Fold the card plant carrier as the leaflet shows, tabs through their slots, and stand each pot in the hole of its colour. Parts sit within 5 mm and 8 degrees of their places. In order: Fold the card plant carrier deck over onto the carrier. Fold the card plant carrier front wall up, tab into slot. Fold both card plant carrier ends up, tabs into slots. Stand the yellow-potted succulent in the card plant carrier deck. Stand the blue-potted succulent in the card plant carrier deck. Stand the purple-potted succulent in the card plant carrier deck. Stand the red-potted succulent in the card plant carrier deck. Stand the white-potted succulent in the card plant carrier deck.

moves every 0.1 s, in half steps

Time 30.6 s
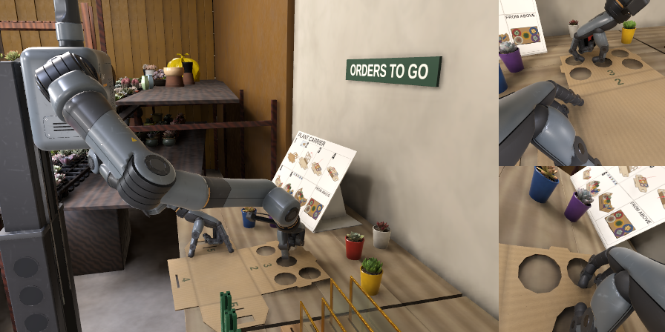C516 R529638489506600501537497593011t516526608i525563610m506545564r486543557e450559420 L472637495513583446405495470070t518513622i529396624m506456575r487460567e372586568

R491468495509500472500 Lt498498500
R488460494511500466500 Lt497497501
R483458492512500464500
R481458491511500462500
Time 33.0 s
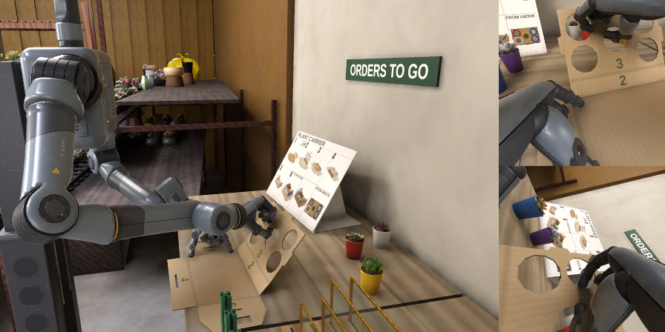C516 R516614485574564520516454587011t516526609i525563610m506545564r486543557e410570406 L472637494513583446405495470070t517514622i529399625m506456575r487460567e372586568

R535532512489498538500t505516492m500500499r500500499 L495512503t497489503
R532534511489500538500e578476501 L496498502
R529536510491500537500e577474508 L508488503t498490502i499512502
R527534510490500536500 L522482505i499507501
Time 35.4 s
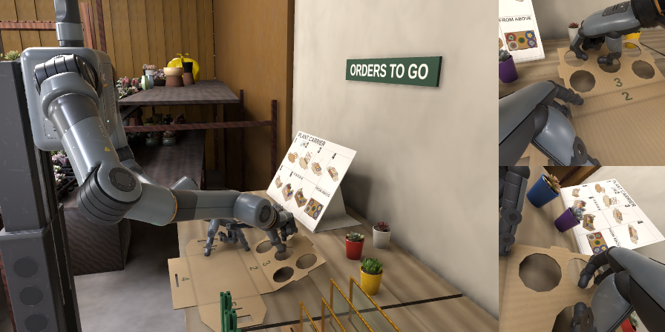C516 R527629488542590511531474591011t517526609i525563610m506545563r486543556e437562409 L483637496513583446404496471070t517512622i529395624m506456572r487460565e384585570

R475472494513500461500 Lt500494502i500507502m500500497r500500497
R472474491513500461500 Lt500495502i500505502m500500497r500500497
R471476489511500462500 Lt499496501m500500497
R468478489511500462500 Lt499497501i500504501m500500499r500499499
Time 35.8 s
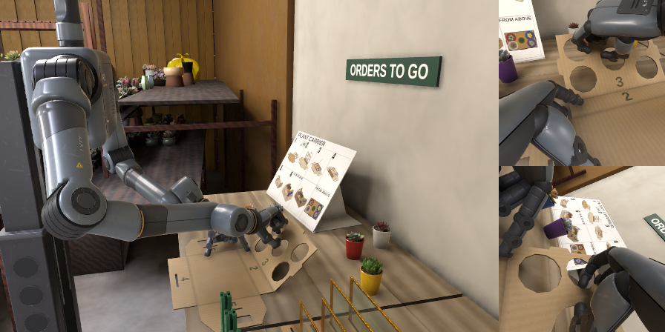C516 R522623487566573518521459589011t517526609i525563610m506545563r486543556e420569408 L483637496512583446404495471070t518512622i529395624m506456569r487460561e384585570

R468480489511500462500 Lm500500501r500500501
R467484487510500460500 Lt499492503i499509503m500500502
R465486488510502460500 Lt499488503i499512504m500500499r500499499
R465488486511502462500 Lt499492502i499509503m500500497r500500497
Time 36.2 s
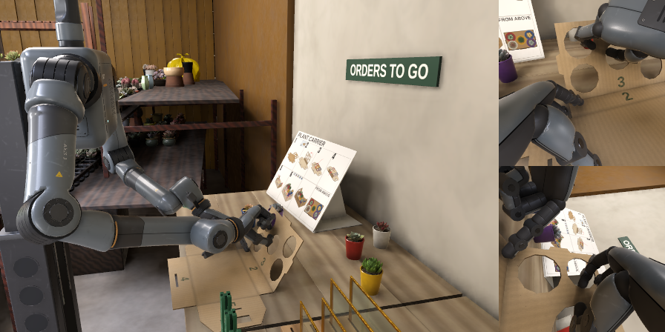C516 R517619486582553523509449586011t517526609i525563610m506545563r486543556e407574410 L483637496512583446404495471069t518511622i529395624m506456570r487459562e385585570

R465490486512500464500 Lt499495502i500506502r500500497
R467494487509500467500 Lt499497501i500504501r500499499
R470496488507500472500e478500499 Lt499498501i500503501m500500501r500499501
R477498489505500482500e486498498 Li500502501m500500502r500500502
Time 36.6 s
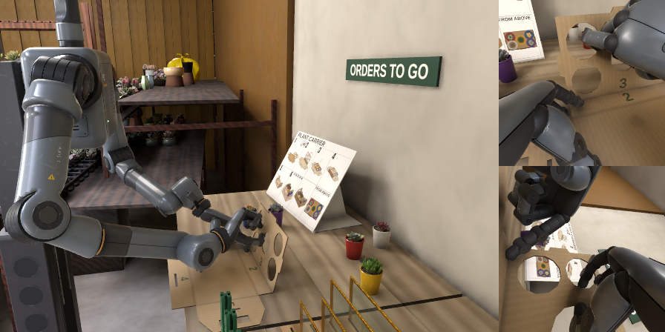C516 R510616484592529526495442581011t517527609i525563610m506545563r486543556e401575411 L483637496512583446404495471069t518512622i529397624m506456568r487458560e385585570

Re492498497 Lt499498501m500500503r500501503
Lm500500503
Li500502501r500500502
Rt505515494i499485493 Lt499499500m500500502r500500502
Rt502507497i499493497 Lm500500502
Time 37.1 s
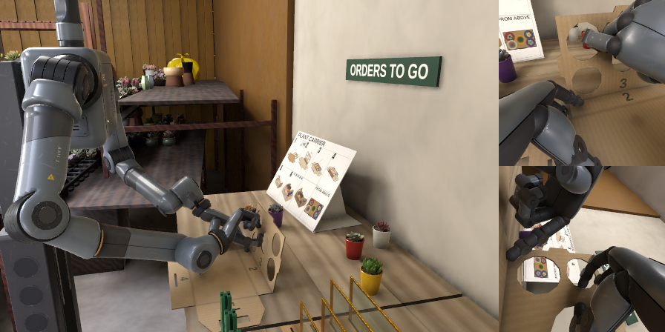C516 R510616484592528526494442581011t517527609i525563610m506545563r486543556e401574411 L483637496512583446404495471070t518512622i529396624m506456571r487459563e385585570

R496498495t500499500i500501500 Lt499497501
R492492493502504504500 Lt499492502i500506502m500500499
R491480491503506512500t500497500i500502499 Lt499493502i500505501m500500497r500500498
R497468493505508520500t500494500i501508500m500499505r500498504 L496506500t499491502i500507502r500500497
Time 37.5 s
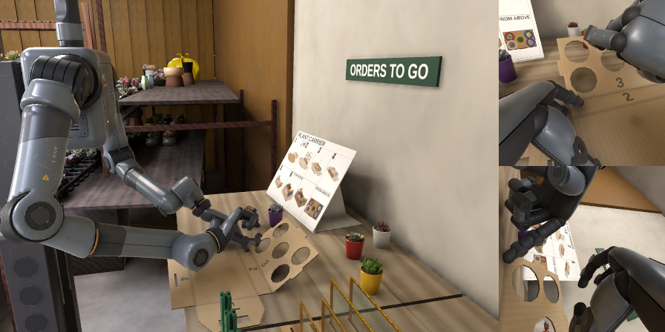C516 R508615483592530525497441581012t517526609i525564610m506545563r486543556e397574410 L483637496512583446404495471070t518512622i529397624m506456572r487459564e385585571

R504462494506510526500t500490500i501512499m500498507r500499505 L496488500t499489503i500509503m500500497
R506458495507512530500t500487505i501515503m500499507r500499505 L497472499t499494502i500505502m500500497r500500497
R505454497508514531500t500487508i501512506m500500506r500499505 L498464501t499503500i500496499m500500499r500500499
R505454497506514532500t500493505i500508506m500501505r500499505 L479474499t500507498i501492498m500500506r500500506
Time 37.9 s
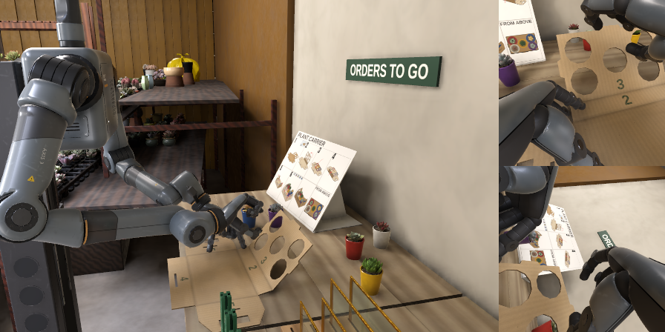C516 R509606481585550518519439577034t517512613i527580613m506543571r487541563e389575413 L483632496511584447405494471059t517505624i528403626m506456568r487459560e384585571

R506458495506512532500t500497502r500499504 L455494495500498500500r500500506e468500506
R507464492506512531500 L448512493t500504499m500500505r500500505
R512468492506514531500i500500501 L455526493
R515478491506514532500 L471538494m500500501
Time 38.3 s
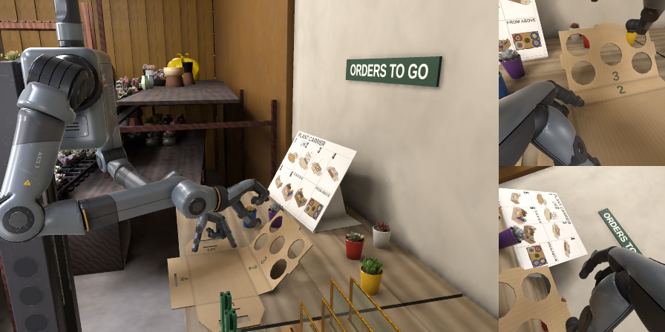C516 R510599479572568513541443571039t517509615i527584617m506544575r487540566e384579424 L473634494512584447405494470068t517511622i529398625m506457574r487459567e377585572

R519486489508512531500 L488546499
R525496488508512531500 L500534500
R531506485506514532500e538518544 L498528501
R534516484506514532500
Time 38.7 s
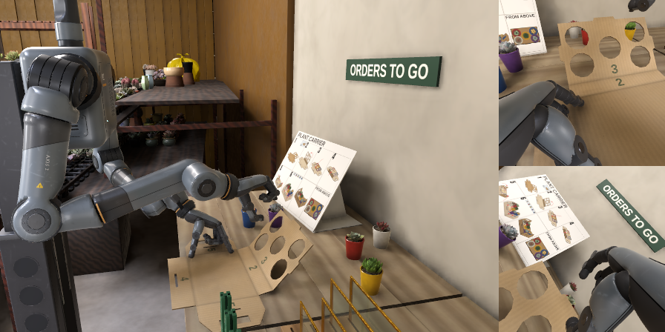C516 R514597477556582511561451563039t517509615i527584617m506544575r487540567e391583433 L472637494513583446405495470070t519513622i529397625m506456575r487459567e375585571

R537520485506512532500e552510516 Lt498498501
R535518486505510529500e552506502 Lt497498501
R530514484504510522500e543504502
R520510491502506514500 Lt496497501i500498500
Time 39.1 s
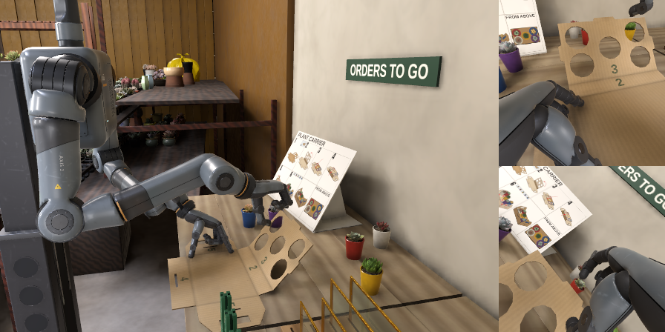C516 R520601473538592510575463555039t517509615i527584617m506544575r487540567e401585435 L472637494513583446405495470070t519513622i529397625m506456575r487459567e375585571

R509506496 Lt496496501
hold
R504502498 Lt495496501i500499500
hold
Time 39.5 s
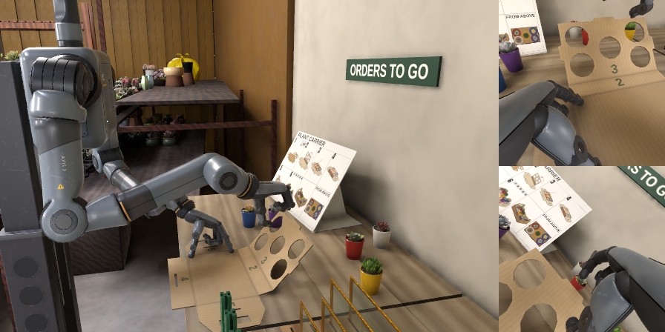C516 R521602473536593510576464554039t517509615i527584617m506544575r487540567e402585435 L472637494513583446405495470070t518512622i529396624m506456575r487459567e375586571

Lt495496501
hold
R508504498 L499526503t495495501
R508506498 Lt494495501
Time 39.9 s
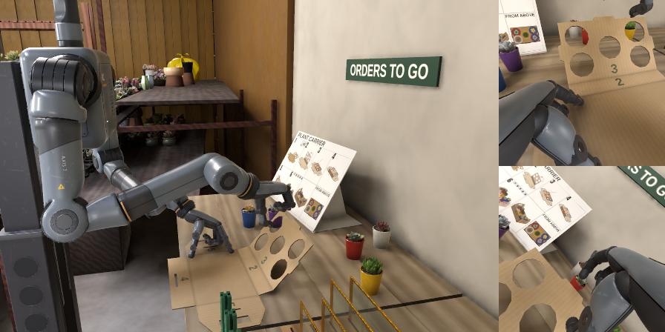C516 R521602473536593510576464554039t517509615i527584617m506544575r487540567e403585435 L472637494512583445405495470070t518512622i529396624m506456575r487459567e375586571

Li500501500
hold
hold
R517514503500502504500 Lt494495501
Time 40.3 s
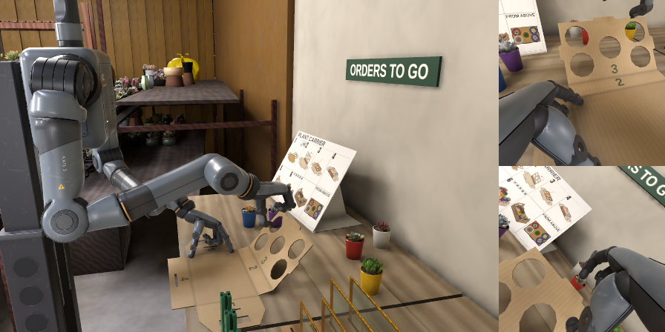C516 R521602473536593510576464554039t517509615i527584617m506544575r487540567e403585435 L472637494513583446405495470070t518512622i529395624m506456575r487459567e375586570

R529528506500502509500 Li500502501
R542540509497504512500
R547546511496504515500
R546548514498504514500 Lt494494501i500502501
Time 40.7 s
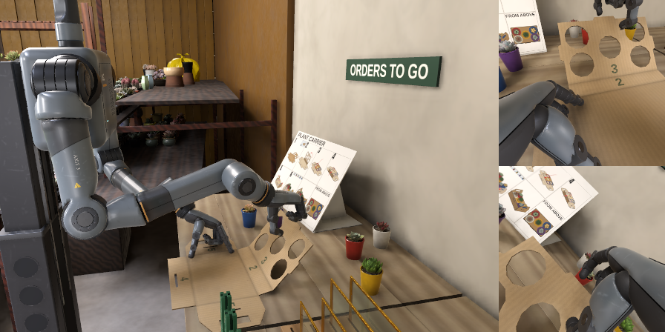C516 R530611475527596507581473552039t517509615i527584617m506544575r487540567e412585438 L472637494513583446405495470070t518512622i529396624m506456575r487459567e375586570

R538546511497504512500e548490495 Lt493494501
R514534502497502508500e520492482
R488520493
R468496489502500495500 Li500503500
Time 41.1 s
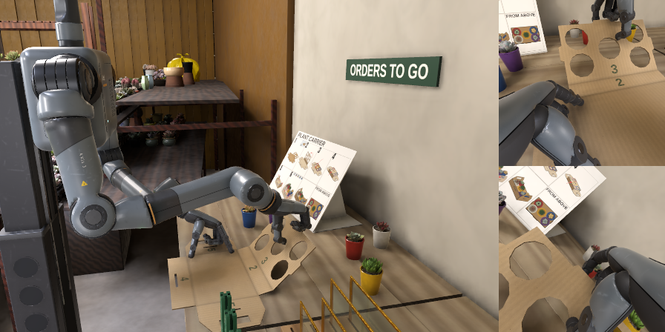C516 R530616475523597506583477551039t517509615i527584617m506544575r487540567e416583436 L472637494513583446405495469070t517512622i529396624m506456575r487459567e375585570

R458472487506500488500 Lt493493501
R450464484505500487500 Li500503501
R448468483503500488500 Lt493492501
R446476484502500490500 Lt493492502i499504501
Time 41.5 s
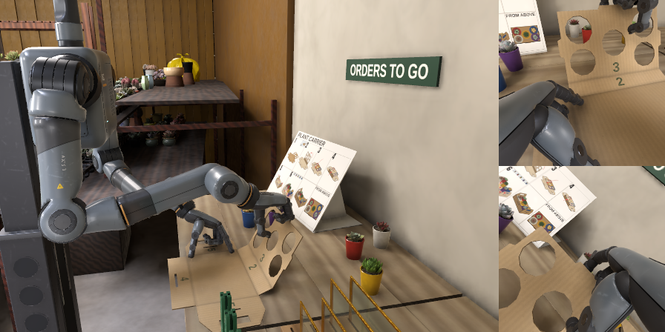C516 R519608472533594509580467551039t517509615i527584617m506544575r487540567e402584433 L472637494513583445405494469070t517512622i529395624m506456575r487459567e375585570

R448484483 Li499506501
R448488483502500499500 Lt493491502
R445490482502500499500 Li499508502
R429492476 Li499510503
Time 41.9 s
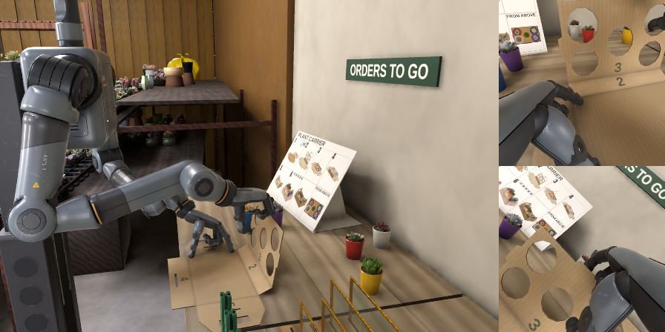C516 R506604469536593510579464550040t517509615i527586617m506544575r487540567e388582430 L472637494513583446405495469070t517512622i529395623m506456575r487459567e375586570

R411494471499500498500 Li499512503
R406504469501502497500i499496499 Li498514503
R406514469501502497500e389446490 Lt493490502i498515503
R411528471501500497500i499494499m500500501e398438490 Li498516503
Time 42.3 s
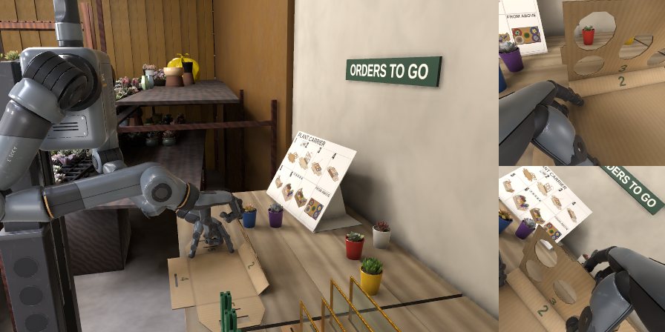C516 R485605463539592510578462549040t517509615i527586617m506544575r487540567e365573427 L472637494514583446405495469070t517513622i529396624m506456575r487459567e375586570

R417538473501498497500
R425548473498494496500 Lt494489502
R434556473496490495500 L496524506
R447560476494484496500 L492506521507510506500
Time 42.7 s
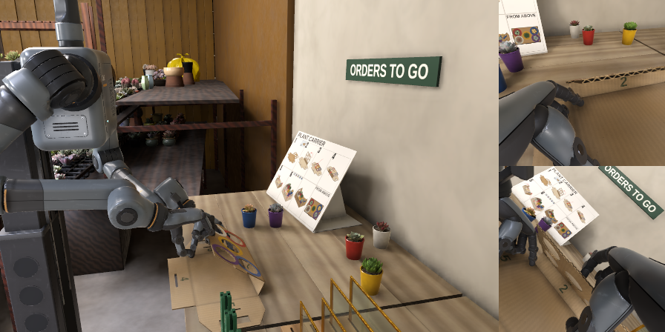C516 R471613458541590511574460553039t517509615i527584617m506544575r487540567e351558420 L472637494513583446405495469070t517513622i529397624m506456575r487459567e375586570

R459560479490478498500 L489486538513520505500t494488502
R471554485487474502500 L494472534515528504500e533484571
R480548490487474502500i500497500 L500460518513534500500t499499501i501495500e551480566
R489542492487476502500 L501458506513536500500t504507499i501487498e558478557
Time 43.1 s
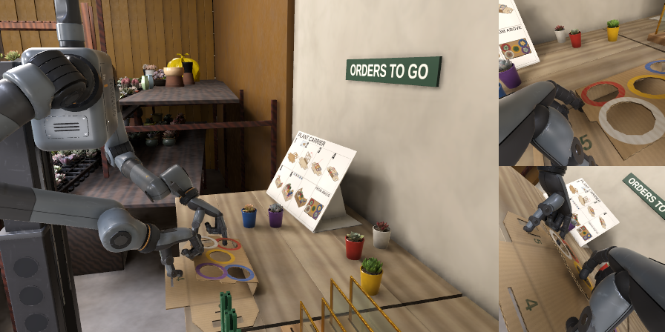C516 R463626455540591511561465571038t517509615i527582616m506544575r487540567e358549402 L470630500501588453401496490055t511503624i528407627m506456575r487459567e381583583

R496536491488476503500 L501460502516534501500t505509499i501488498e560476547
R499530494488476503500i500500501 L504462500516534501500t505507499i501491498
R503522496490478502500 L504464500514536502500
R502512499i500500501 L504466498514536502500t501501500i500499500
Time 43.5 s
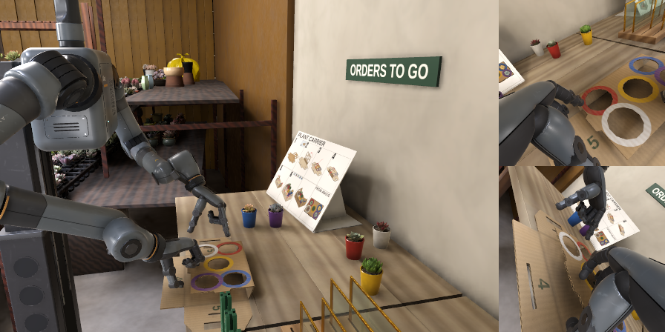C516 R463631453537593510549472582038t517509615i527582617m506544575r487540567e371545391 L470622500489593465401495516068t517511623i529397624m506456575r487459567e394577592

R500504500498496501500 L503470496513534500500
Ri500501500 L503474492515534499500
L504478489515534499500
L506484484514534502500
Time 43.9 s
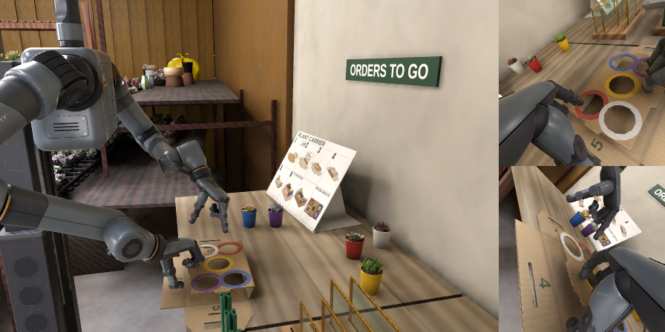C516 R463631453536593510549472583038t517509615i527583617m506544575r487540567e372544390 L470617499483596480409492540069t517511622i529396624m506456575r487459567e407571596

L508490483514534502500
L508492481514534502500
L509496476513534500500
R500500500i500501500 L508498474513534500500
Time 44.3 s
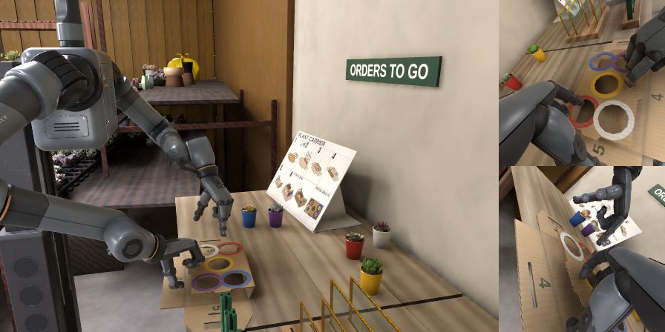C516 R463631453536593510549472583039t517509615i527584617m506544575r487540567e372544390 L472616495479598495422486561069t517511622i529396624m506456575r487459567e419566593

L508500474515532499500
L508502474515532499500
L510500473514534502500e553468466
L508500474514534502500
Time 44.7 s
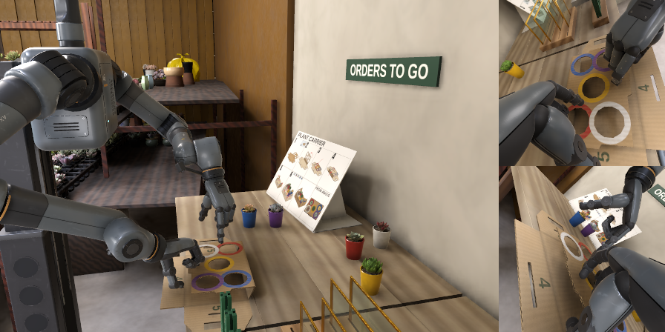C516 R463631453536593510549472583039t517509615i527584617m506544575r487540567e372544390 L474616490479597512440478577069t517511622i529396624m506456575r487459567e431560586

L508500474513534500500
L507502472513534500500
L507500472513534500500
L506500475515534499500
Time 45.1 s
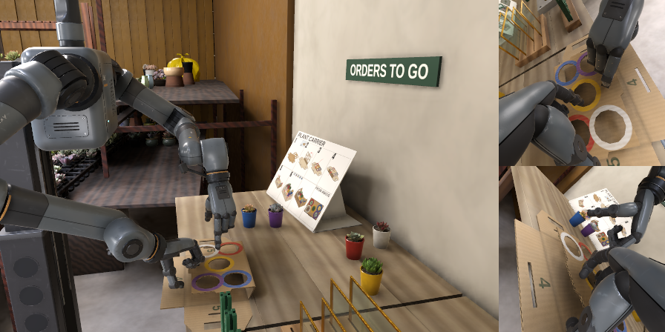C516 R463631453536593510549472583039t517509615i527584617m506544575r487540567e372544390 L475617485483595525459470586069t517511622i529396624m506456575r487459567e439554577

L507502477515532499500
L505502478512528501500
L503500483509522500500
L503500492
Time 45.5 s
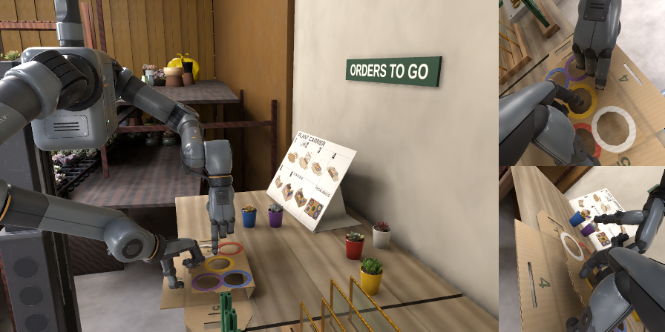C516 R463631453536593510549472583039t517509615i527585617m506544575r487540567e372544390 L476617481491592537479461590069t517511622i529396624m506456575r487459567e444550567

Ri500499499
L500500500500500500500
hold
Ri500499500
Ri500499501
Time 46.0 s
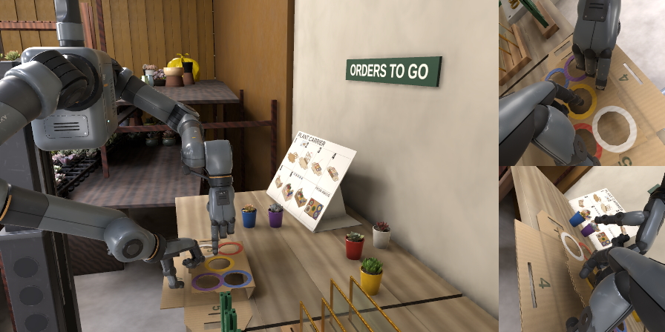C516 R463631453536593510549472583039t517509615i527584616m506544575r487540567e372544390 L477617480491592538479461590069t517511622i529396624m506456575r487459567e444550566

R497500499
R496500500
hold
R498500501
hold
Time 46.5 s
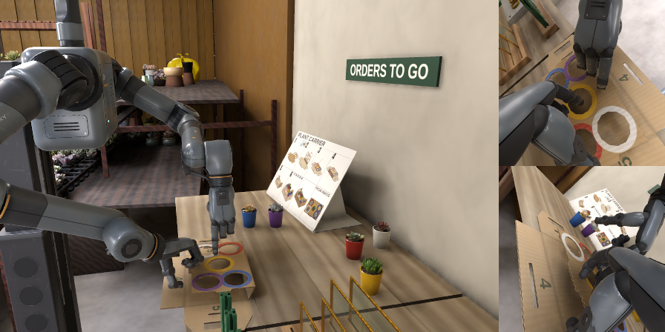C516 R462631453536593510549472583039t517509615i527584617m506544575r487540567e372544390 L477617480491592538479461590069t517511622i529396624m506456575r487459567e444550566

hold
Lt501493501i501491496
hold
Lt500496500i501489495
Lt499505499i501491495
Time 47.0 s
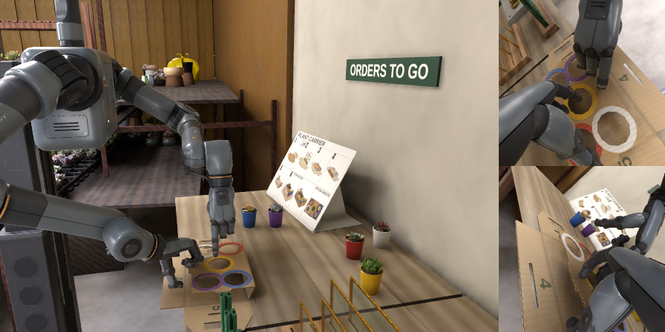C516 R462631453536593510549472583039t517509615i527584617m506544575r487540567e372544390 L477617480491592538479461590068t518505623i530387620m506456575r487459567e444550566

Lt500505500
Lt499505499
Lt500497500i500499500
Lt501494501i500501501
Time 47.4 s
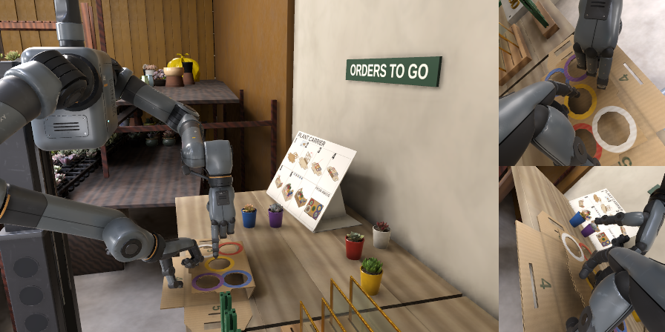C516 R462631453536593510549472583039t517509615i527584617m506544575r487540567e372544390 L477617480491592538479461590075t517509623i531380617m506456575r487459567e444550566

Lt501494501i500500501
hold
hold
L507516497497510499500
